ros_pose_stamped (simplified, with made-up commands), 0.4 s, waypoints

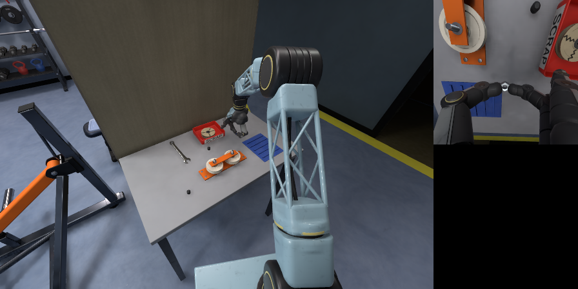R 827 -51 87, 1 0 -100, 90 43 1, 9, tips 0 -19 158, 30 103 173, 0 14 160, -30 100 175. Camera 21 191 789, 72 -11 -69, -15 -99 0
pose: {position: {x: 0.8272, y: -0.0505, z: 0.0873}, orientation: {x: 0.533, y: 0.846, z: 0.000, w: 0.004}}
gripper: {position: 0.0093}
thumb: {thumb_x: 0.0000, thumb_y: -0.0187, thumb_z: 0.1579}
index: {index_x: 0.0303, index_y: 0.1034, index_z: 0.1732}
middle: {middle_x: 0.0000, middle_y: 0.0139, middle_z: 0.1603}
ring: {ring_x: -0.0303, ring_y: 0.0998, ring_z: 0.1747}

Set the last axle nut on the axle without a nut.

pose: {position: {x: 0.7279, y: -0.0103, z: 0.1089}, orientation: {x: 0.533, y: 0.846, z: -0.003, w: -0.003}}
gripper: {position: 0.0000}
thumb: {thumb_x: 0.0000, thumb_y: -0.0132, thumb_z: 0.1548}
index: {index_x: 0.0303, index_y: 0.1092, index_z: 0.1692}
middle: {middle_x: 0.0000, middle_y: 0.0057, middle_z: 0.1559}
ring: {ring_x: -0.0303, ring_y: 0.0996, ring_z: 0.1748}
